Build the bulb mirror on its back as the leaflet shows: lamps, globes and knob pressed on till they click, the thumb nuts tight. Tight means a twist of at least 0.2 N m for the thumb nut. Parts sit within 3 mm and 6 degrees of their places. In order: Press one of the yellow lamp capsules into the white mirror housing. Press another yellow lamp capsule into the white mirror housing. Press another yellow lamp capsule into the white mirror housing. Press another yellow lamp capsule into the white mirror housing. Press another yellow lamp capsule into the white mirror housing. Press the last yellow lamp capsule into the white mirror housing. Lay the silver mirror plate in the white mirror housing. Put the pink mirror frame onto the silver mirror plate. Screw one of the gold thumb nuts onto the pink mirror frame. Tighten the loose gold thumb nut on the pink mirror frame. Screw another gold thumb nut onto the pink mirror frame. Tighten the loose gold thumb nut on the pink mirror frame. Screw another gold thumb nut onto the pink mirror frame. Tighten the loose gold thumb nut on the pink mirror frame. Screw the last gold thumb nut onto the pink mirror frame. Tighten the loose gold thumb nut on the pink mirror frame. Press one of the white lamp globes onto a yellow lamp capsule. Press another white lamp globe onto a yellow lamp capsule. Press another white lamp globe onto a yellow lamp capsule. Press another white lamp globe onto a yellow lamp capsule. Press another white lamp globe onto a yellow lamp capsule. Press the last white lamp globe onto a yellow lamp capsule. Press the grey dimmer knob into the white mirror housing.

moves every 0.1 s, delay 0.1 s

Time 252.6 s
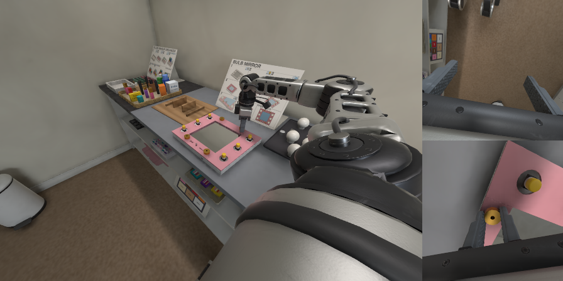C539 R538598391500600500452500412024e579535332 L419511236500600500432500427110e402488174 E452539

R501499500500523500500
hold
hold
R501499500500500500511
hold
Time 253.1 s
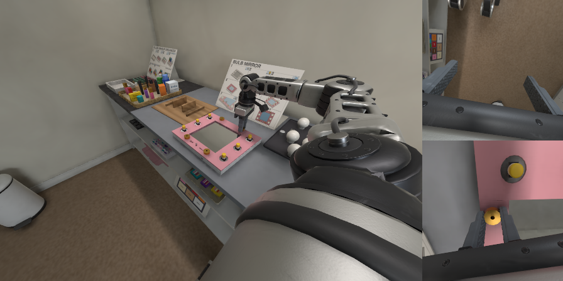C539 R538598391500600500442500418033e579535332 L419511236500600500432500427110e402488174 E452539

hold
hold
R499501500500496500500
R499501500500476500500
R500500500500455500500
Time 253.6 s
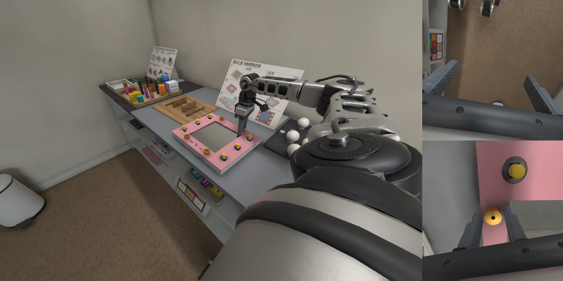C539 R538598391500600500454500411035e579535332 L419511236500600500432500427110e402488174 E452539

R500500500500445500500
R500500500500443500500
R500500500500442500500
R500500500500442500500
R500500500500443500500
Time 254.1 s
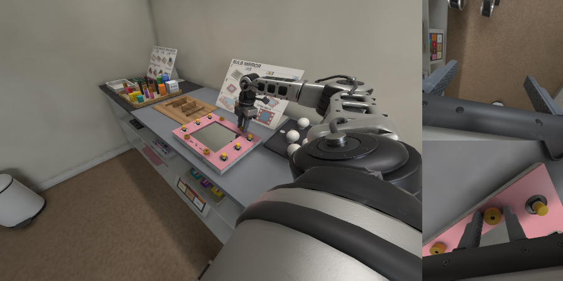C539 R538597391500600500553500415035e579535332 L419511236500600500432500427110e402488174 E452539

R500500500500443500500
R500500500500442500500
R500500500500442500500
R500500500500443500500
R500500500500443500500
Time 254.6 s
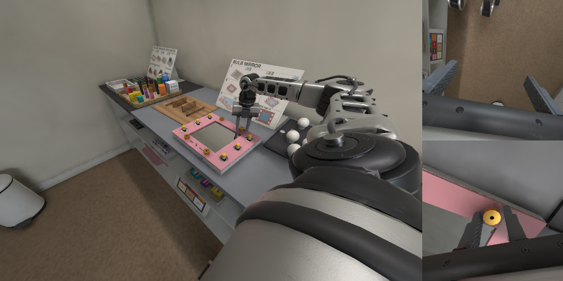C539 R538597391500600500600500505035e579535332 L419511236500600500432500427110e402488174 E452539

R500500500500442500500
R500500500500442500500
R500500500500443500500
R500500500500443500500
R500500500500442500500
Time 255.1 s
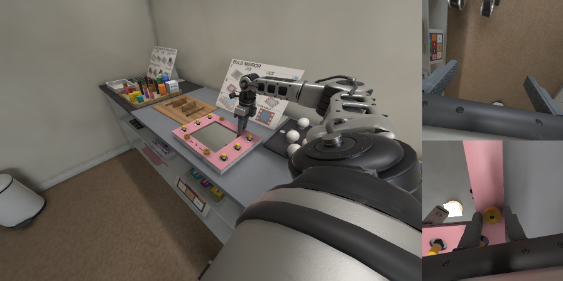C539 R538597391500600500545500589035e579535332 L419511236500600500432500427110e402488174 E452539

R500500500500442500500
R500500500500443500500
R500500500499443500500
R500500500499443500500
R500501500500442500500
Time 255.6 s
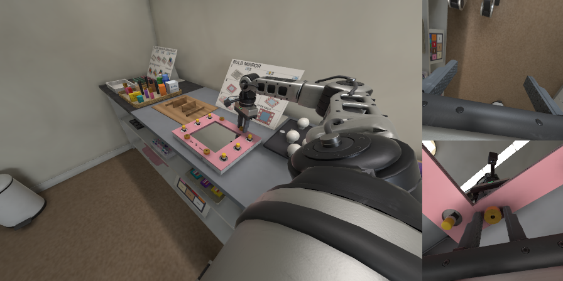C539 R538598391500600500436500577035e579536332 L419511236500600500432500427110e402488174 E452539

R500500500500442500500e501497500
R500500500500443500500
R499500500500443500500
R500501500500446500465
R500500500500466500500
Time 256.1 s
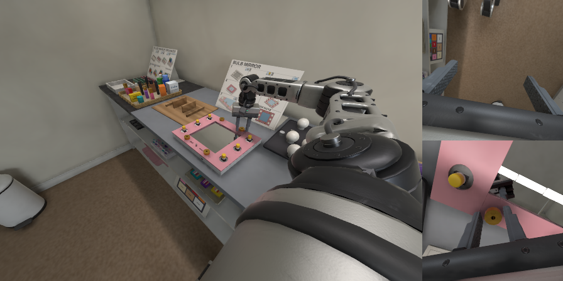C539 R538598391500600500400500494033e579536332 L419511236500600500432500427110e402488174 E452539

R500500500500488500500
R501500500500498500500
R501500500500504500500
R501500500500524500500
R501500500500545500500
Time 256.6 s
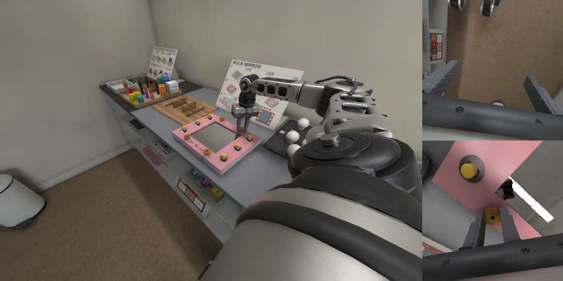C539 R538598391500600500400500497024e579536332 L419511236500600500432500427110e402488174 E452539

R501500500500555500500
R500500500500558500500
R501500500500558500500
R501500500500558500500
R501500500500558500500
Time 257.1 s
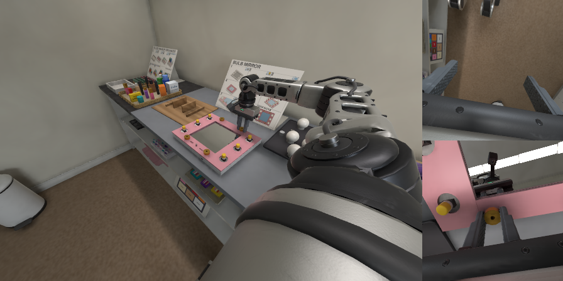C539 R538598391500600500446500584024e579536332 L419511236500600500432500427110e402488174 E452539

R501500500500557500500
R501500500500557500500
R501499500500558500500
R501499500500558500500
R501499500500557500500
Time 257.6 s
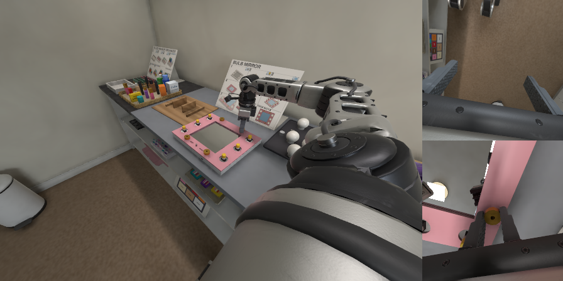C539 R538598391500600500547500588024e579536332 L419511236500600500432500427110e402488174 E452539

R501499500500557500500
R501499500500558500500
R501499500500558500500
R501499500500558500500
R501499500500558500500
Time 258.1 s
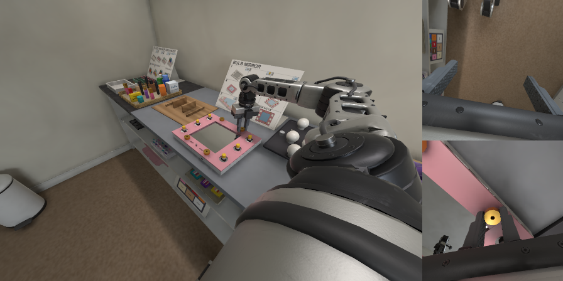C539 R538598391500600500600500492024e579536332 L419511236500600500432500427110e402488174 E452539

R501499500500558500500
R501499500500557500500
R501499500500557500500
R501499500500558500500
R501499500500558500500
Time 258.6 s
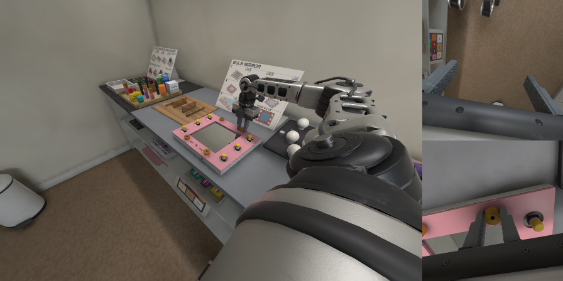C539 R538598391500600500551500414024e579536332 L419511236500600500432500427110e402488174 E452539

R501499500500558500500
R501499500500557500500
R501499500500557500500
R501499500500554500500e499497501 Le501500500
R501499500500535500500
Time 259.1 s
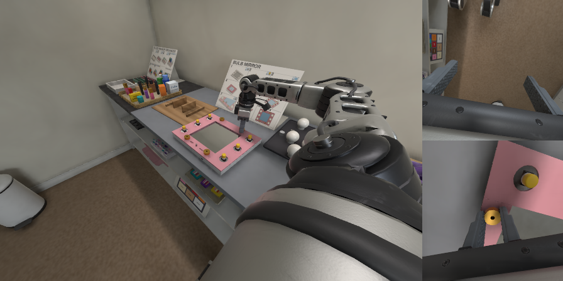C539 R538598391500600500452500412024e579536332 L419511236500600500432500427110e402488174 E452539

hold
hold
hold
R501499500500500500511
hold
R500499500
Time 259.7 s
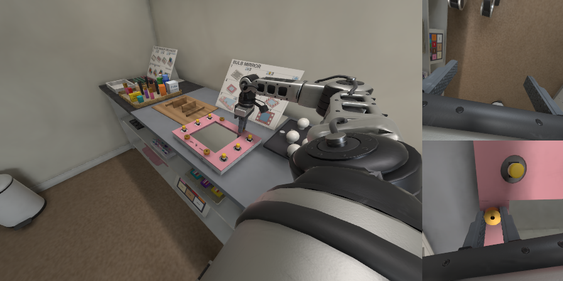C539 R538598391500600500442501419035e579535332 L419511236500600500432500427110e402488174 E452539

hold
R499500500500487500500
R500500500500465500500
R500500500500448500500
R500500500500443500500
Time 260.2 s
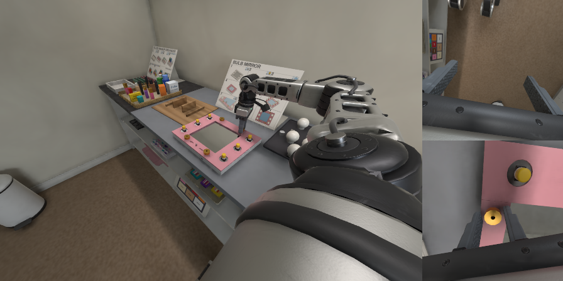C539 R538598391500600500472500404035e579535332 L419511236500600500432500427110e402488174 E452539

R500500500500443500500
R500500500500443500500
R500500500500442500500
R500500500500442500500
R500500500500442500500
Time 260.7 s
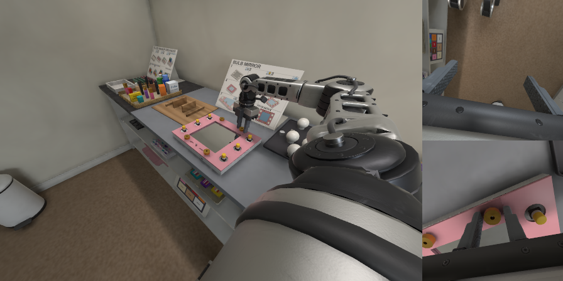C539 R538598391500600500570500429035e579535332 L419511236500600500432500427110e402488174 E452539

R500501500500443500500
R500501500500443500500
R500500500500443500500
R500499500500442500500
R500500500500442500500
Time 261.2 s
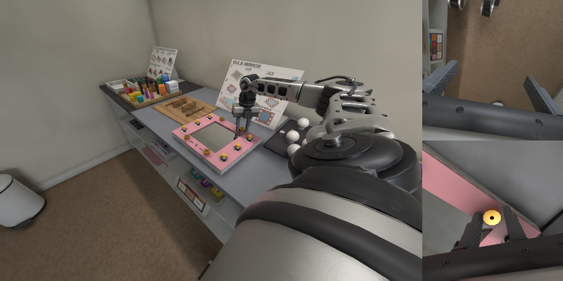C539 R538598391500600500597500525035e579536332 L419511236500600500432500427110e402488174 E452539

R500500500500443500500
R500500500500443500500
R500500500500442500500
R500501500500442500500
R500500500500443500500
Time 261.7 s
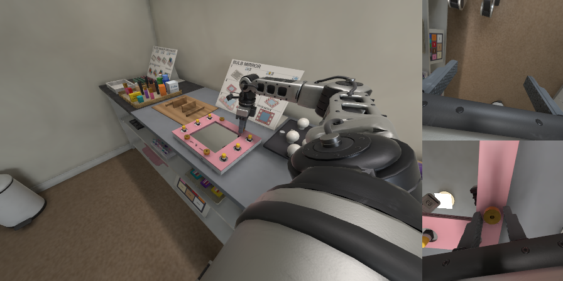C539 R538598391500600500525500597035e579536332 L419511236500600500432500427110e402488174 E452539

R500500500500443501500
R500500500500443501500
R500500500500442500500
R500500500500442500500
R500500500500443500500
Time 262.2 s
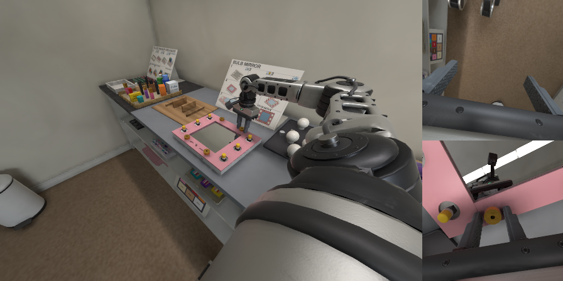C539 R538598391500600500428500569035e579536332 L419511236500600500432500427110e402488174 E452539

R500500500500443500500
R500500500500442500500
R500500500500455500465
R500500500500478500500
hold
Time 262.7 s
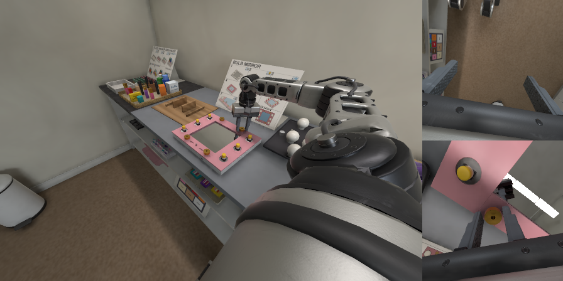C539 R538598391500600500401500485025e579536332 L419511236500600500432500427110e402488174 E452539

hold
R500500500500513500500
R500500500500535500500
R500500500500551500500
R500500500500557500500
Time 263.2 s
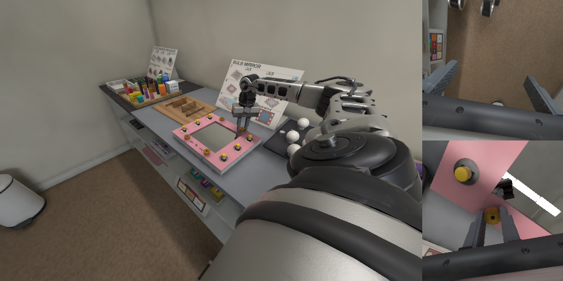C539 R538598391500600500401500516024e579536332 L419511236500600500432500427110e402488174 E452539

R500500500500557500500
R500500500500557500500
R500500500500558500500
R500500500500558500500
R500500500500557500500
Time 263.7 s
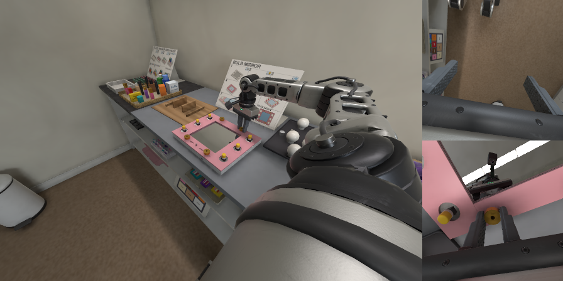C539 R538598391500600500465500594024e579536332 L419511236500600500432500427110e402488174 E452539

R500500500499557500500
R500500500499558500500
R500500500500558500500
R500500500500558500500
R500500500500558500500
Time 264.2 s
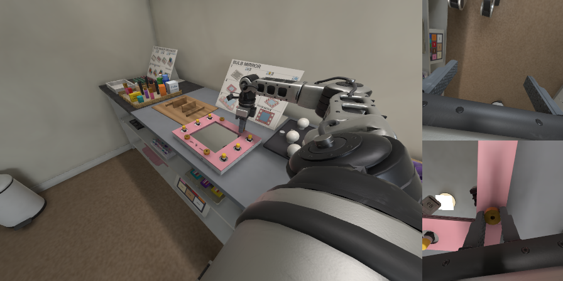C539 R538598391500600500565500576024e579536332 L419511236500600500432500427110e402488174 E452539

R500500500500557500500e500497501
R500500500500557500500
R500500500500558500500
R500500500500558500500
R500500500500557500500
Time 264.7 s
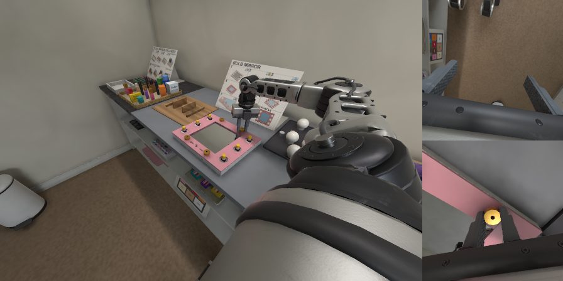C539 R538599391500600500598500481024e579536332 L419512236500600500432500427110e402488174 E452539

R500500500500557500500
R500500500500558500500
R500500500500558500500
R501500500500557500500
R501499500500557500500
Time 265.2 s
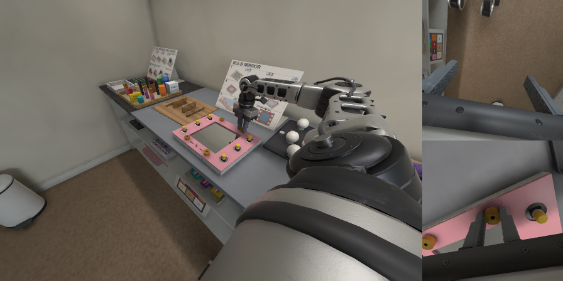C539 R538599391500600500532500405024e579536332 L419512236500600500432500427110e402488174 E452539

R500499500500558500500
R500499500500558500500
R500499500500545500500
R501499500500522500500
R501499500500506500500
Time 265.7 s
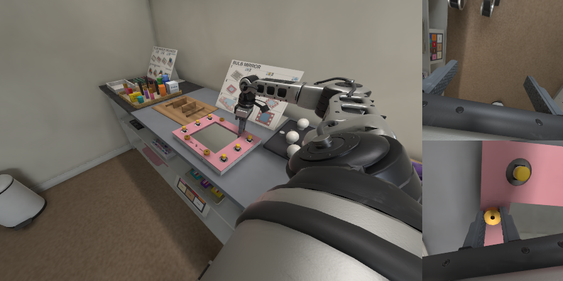C539 R538599391500600500444500417024e579536332 L419512236500600500432500427110e402488174 E452539

hold
hold
R500499500500500500511
hold
hold
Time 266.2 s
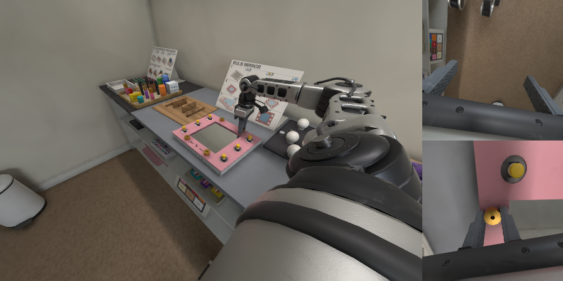C539 R538599391500600500442500418035e579536332 L419512236500600500432500427110e402488174 E452539

hold
R500501500500487500500
R500501500500465500500
R500500500500449500500
R500500500500443500500
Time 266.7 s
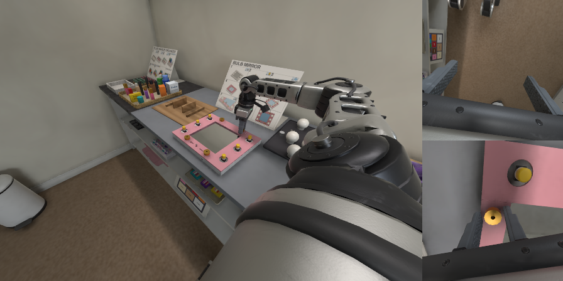C539 R538599391500600500472500404035e579537332 L419512236500600500432500427110e402488174 E452539

R500500500500442500500
R500500500500443500500
R500500500500443500500
R500500500500442500500
R500500500500442500500
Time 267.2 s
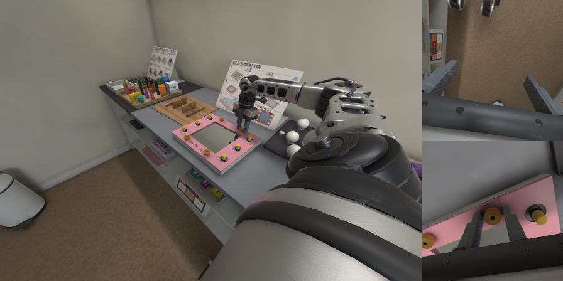C539 R538599391500600500570500428035e579537332 L419512236500600500432500427110e402488174 E452539

R500500500500443500500
R500500500500443500500
R500500500500442500500
R500500500500442500500
R500500500500443500500
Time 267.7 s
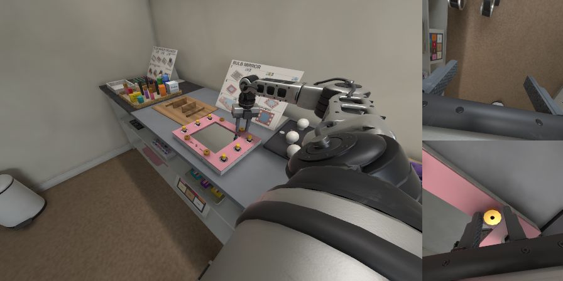C539 R538599391500600500597500526035e579537332 L419512236500600500432500427110e402488174 E452539

R500500500500443500500
R500500500500443500500
R500500500500442501500
R500500500500442501500
R500500500500443500500
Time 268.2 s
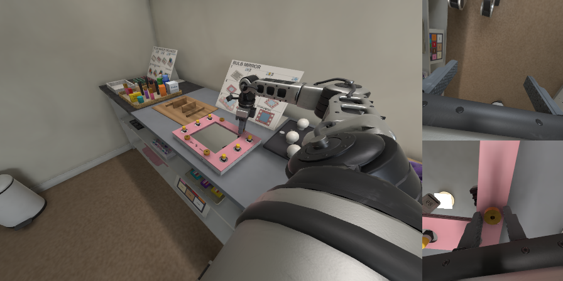C539 R538599391500600500525500597035e579537332 L419512236500600500432500427110e402488174 E452539

R500500500500443500500
R500501500500442500500
R500500500500442500500
R500500500500443500500
R500500500500443500500
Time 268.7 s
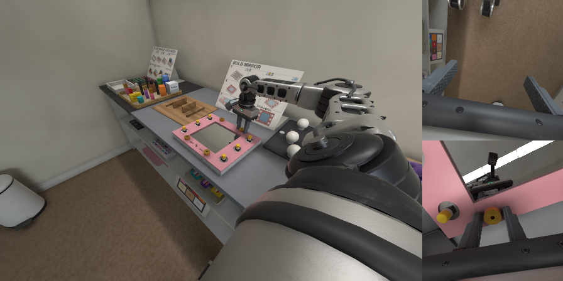C539 R538599391500600500421500561035e579537332 L419512236500600500432500427110e402488174 E452539

R500500500500443500500
R500500500500443500500
R500500500500455500465
R500500500500477500500
hold
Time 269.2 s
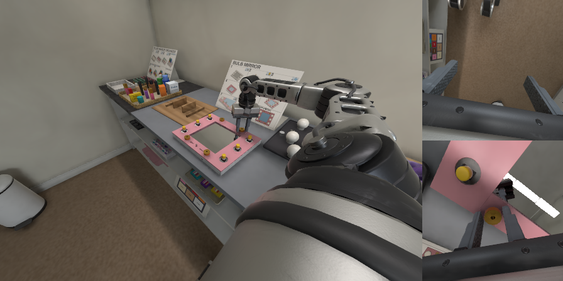C539 R538599391500600500401500485024e579537332 L419512236500600500432500427110e402488174 E452539

hold
R500500500500513500500
R500500500500535500500
R500500500500550500500
R500500500500555500500
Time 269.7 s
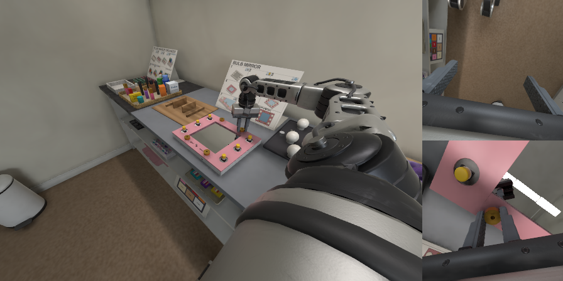C539 R538599391500600500401500516024e579537332 L419512236500600500432500427110e402488174 E452539

R500500500500556500500
R500500500500556500500
R500500500500556500500
R500500500500556500500
R500500500500556500500
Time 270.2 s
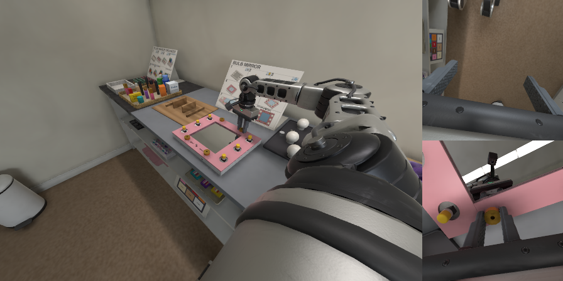C539 R538599391500600500462500593024e579537332 L419512236500600500432500427110e402488174 E452539

R500500500500556500500
R500500500500556500500
R500500500500556500500
R500500500500557500500
R500500500500557500500
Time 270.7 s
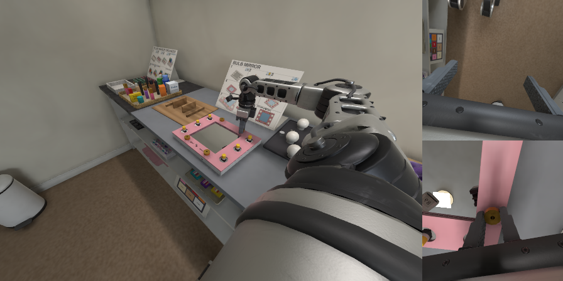C539 R538599391500600500560500580024e579537332 L419512236500600500432500427110e402488174 E452539

R500500500500556500500
R500500500500556500500
R500500500500556500500
R500500500500556500500
R500500500500556500500
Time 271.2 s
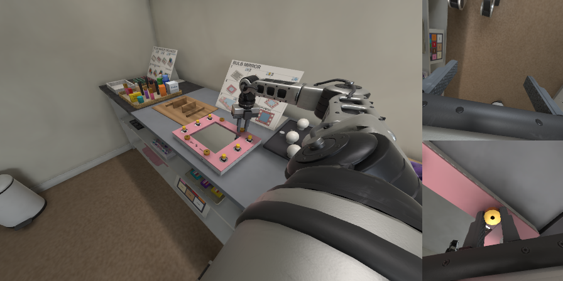C539 R538599391500600500599500489024e579537332 L419512236500600500432500427110e402488174 E452539

R500499500500556500500
R500499500500544500500
R500499500500522500500
R500499500500507500500
hold
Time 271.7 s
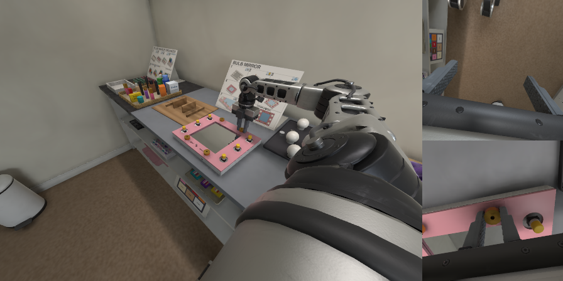C539 R538599391500600500569500428024e579538332 L419512236500600500432500427110e402488174 E452539

hold
R500499500500523500500
R500499500500543500500
R500499500500533500500
R500499500500514500500
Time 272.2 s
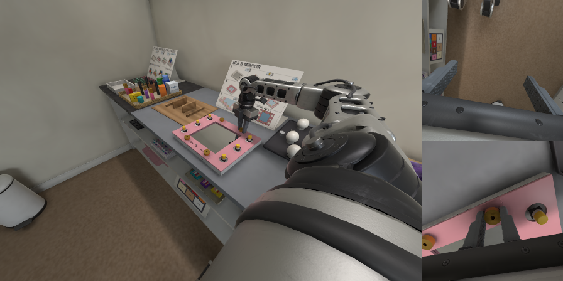C539 R538599391500600500539500408024e579538332 L419512236500600500432500427110e402488174 E452539

hold
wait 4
R501498500
hold
hold
R500498500500511500500
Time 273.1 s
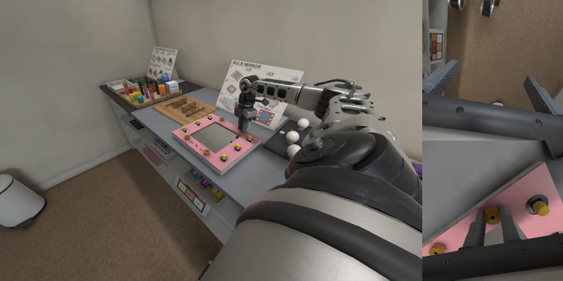C539 R538599391500600500534500406024e579537332 L419512236500600500432500427110e402488174 E452539

R500498500500519500500
R500498500500515500500
hold
hold
R500498500500502500513
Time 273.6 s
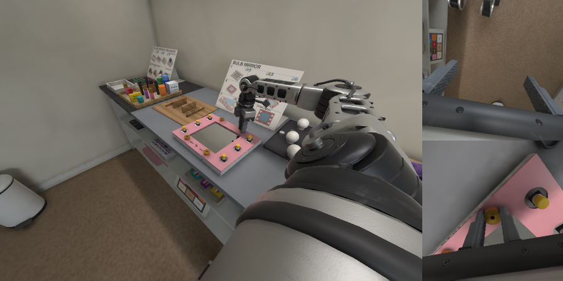C539 R538599391500600500518500402024e579537332 L419512236500600500432500427110e402488174 E452539

hold
hold
R500501500
hold
hold
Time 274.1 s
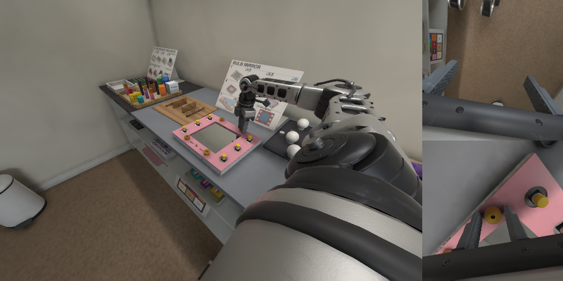C539 R538599391500600500516500401037e579538332 L419512236500600500432500427110e402488174 E452539

hold
hold
hold
R500501500
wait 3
R500490499
R502478498500500500503
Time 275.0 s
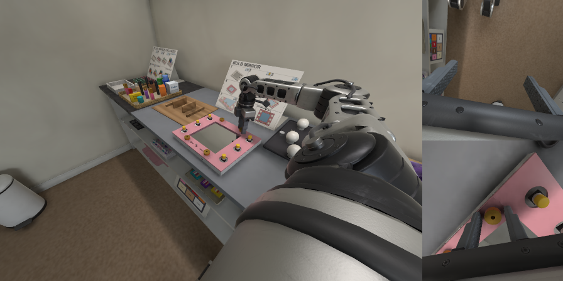C539 R538598391500600500517500401037e579537332 L419512236500600500432500427110e402488174 E452539

R511468492
R522467484500501500506
R534478474
R541491468500501500506e526449465
R545498465
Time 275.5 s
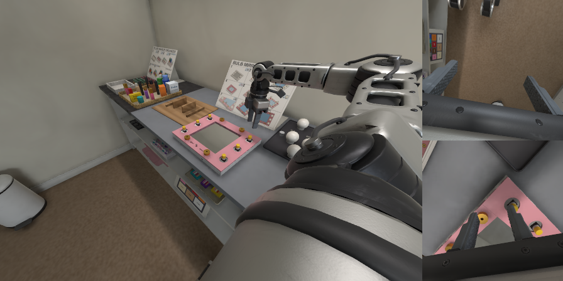C539 R551585381501600501515501401052e590518321 L419512236500600500432500427110e402488174 E452539

R545500465499501501506
R545500465499501500500
R545500466499501500505
R545500466e513483461
R542500468500501500503e511488462
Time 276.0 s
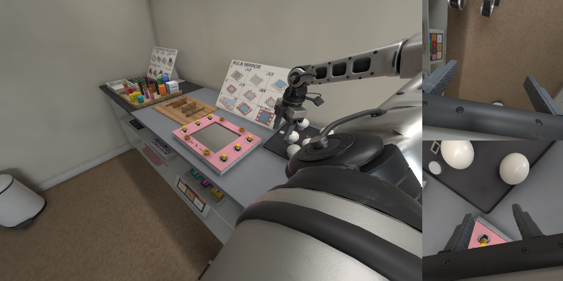C539 R575585362500600500514500401063e598502300 L419512236500600500432500427110e402488174 E452539

R533500475e507492471
R522500483
R511500492
R504500497
hold
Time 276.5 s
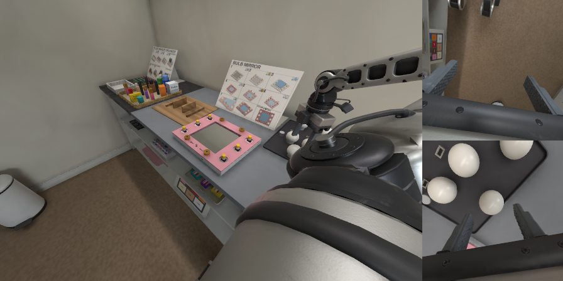C539 R585585354500600500513501401066e600500290 L419512236500600500432500427110e402488174 E452539

hold
R499506501
R499514502
R499522502
R499525502
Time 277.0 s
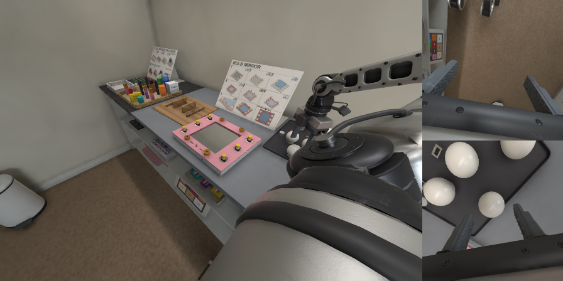C539 R585591354500600500513500401066e600501293 L419512236500600500432500427110e402488174 E452539

R499524501
R500521501
R500518501
R500514500
R500508499
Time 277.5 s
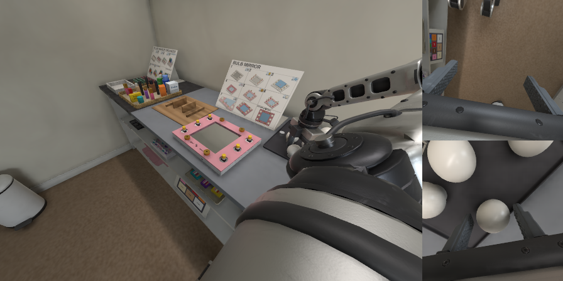C539 R585602355500600500513500401066e599504298 L419512236500600500432500427110e402488174 E452539

hold
hold
R500499500500501500460
R500499500500501500460e502503499
R500500500500500500460
R500501500500500500490
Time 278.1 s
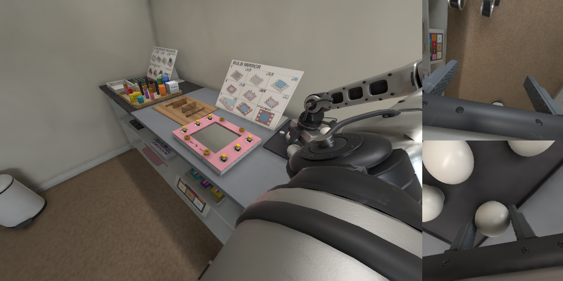C539 R585602355500600500512500401050e600505298 L419512236500600500432500427110e402488174 E452539

R500500500500500500490
R499500500500500500490
hold
R500500500
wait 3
R500491500
R499481500
